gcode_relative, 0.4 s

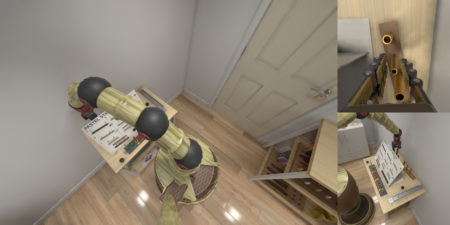R 709 192 878, -1 -1 -100, 100 1 -1, 28. Base. Camera 25 144 1755, 33 -38 -86, -75 -67 1

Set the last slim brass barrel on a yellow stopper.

G91 G1 X0.5 Y0.3 Z-0.1 A0.0 B0.0 C0.0 S0.0
